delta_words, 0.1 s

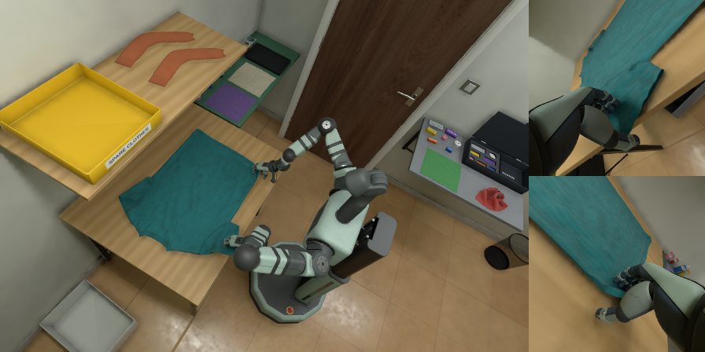R 257 1406 889, 1 100 -1, -88 1 48, 51, tips 13 7 105, 17 71 106, 3 71 105, -11 72 102. L 142 1403 481, 1 100 1, 95 0 -33, 60, tips 13 -3 104, 18 -76 105, 4 -76 105, -10 -76 102. Base. Camera 1429, 17 83 53, 98 -20 0

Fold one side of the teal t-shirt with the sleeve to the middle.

R down 3 open 1t500500500i500500500m500500500r500500500 L down 2 close 1t500500500i500500500m500500500r500500500 B500500500
